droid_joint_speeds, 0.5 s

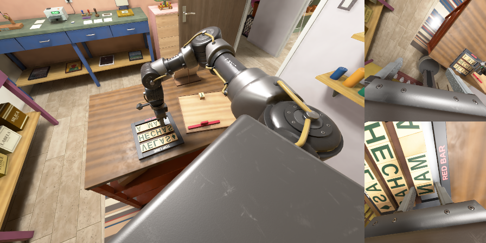R joints 89 34 -113 96 -67 -3 -99, 511 -276 898, 0 -1 -100, 94 -35 1, 49. L joints 137 6 -144 62 -78 62 129, 584 238 1314, 1 0 -100, 0 -100 0, 110. Torso joints 799. Base. Head -43 53. Camera 88 -51 1491, 45 -41 -79, -68 -73 -1

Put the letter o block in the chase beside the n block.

[0.13, 0.16, 0.06, 0.18, -0.12, 0.07, 0.14, 0.55, 0.00, -0.01, 0.00, 0.00, 0.00, 0.00, 0.00, 0.00, 0.000, 0.000, 0.000, 0.000, 0.00, 0.00]
